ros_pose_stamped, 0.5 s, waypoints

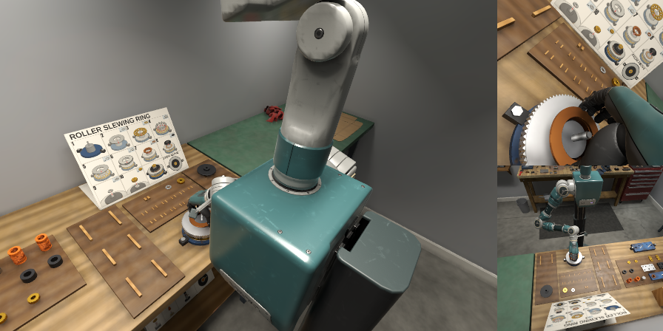R 412 -131 70, 0 -12 -99, 100 1 0, 83, tips 15 -1 125, 21 97 125, 4 98 126, -12 93 122, -28 94 107. Base. Camera -78 294 757, 49 -66 -57, -75 -65 11
pose: {position: {x: 0.4124, y: -0.1314, z: 0.0704}, orientation: {x: 0.702, y: 0.710, z: -0.041, w: 0.044}}
gripper: {position: 0.0827}
thumb: {thumb_x: 0.0151, thumb_y: -0.0005, thumb_z: 0.1252}
index: {index_x: 0.0208, index_y: 0.0966, index_z: 0.1254}
middle: {middle_x: 0.0040, middle_y: 0.0978, middle_z: 0.1256}
ring: {ring_x: -0.0123, ring_y: 0.0928, ring_z: 0.1216}
little: {little_x: -0.0280, little_y: 0.0940, little_z: 0.1075}
base: {forward: 0.0000, left: 0.0000, turn_left: 0.000}

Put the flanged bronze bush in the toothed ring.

pose: {position: {x: 0.4122, y: -0.1313, z: 0.0738}, orientation: {x: 0.701, y: 0.709, z: -0.053, w: 0.061}}
gripper: {position: 0.0680}
thumb: {thumb_x: 0.0157, thumb_y: 0.0364, thumb_z: 0.1232}
index: {index_x: 0.0194, index_y: 0.0736, index_z: 0.1265}
middle: {middle_x: 0.0047, middle_y: 0.0850, middle_z: 0.1253}
ring: {ring_x: -0.0124, ring_y: 0.0940, ring_z: 0.1215}
little: {little_x: -0.0280, little_y: 0.0947, little_z: 0.1072}
